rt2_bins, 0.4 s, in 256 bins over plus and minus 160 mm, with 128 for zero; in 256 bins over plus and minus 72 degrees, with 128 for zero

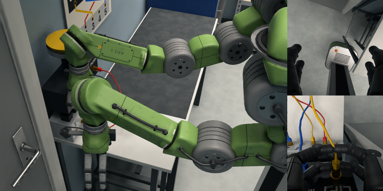R 597 33 176, 3 0 -100, 0 100 0, 0, tips 19 -6 128, 18 4 128, -18 12 129, -18 -10 127. L 448 240 188, 0 0 -100, 28 -96 0, 126, tips 18 74 147, 18 -74 147, -18 -74 147, -18 74 147. Base. Camera 186 722 932, 21 -71 -67, -95 -30 3

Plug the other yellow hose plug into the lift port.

0 131 128 129 128 128 128 255 128 128 128 128 128 128 128 128 128 128 128 128 127 128 128 128 128 128 0 128 128 128 128 128 128 128 128 128 128 128 128 128 128 128
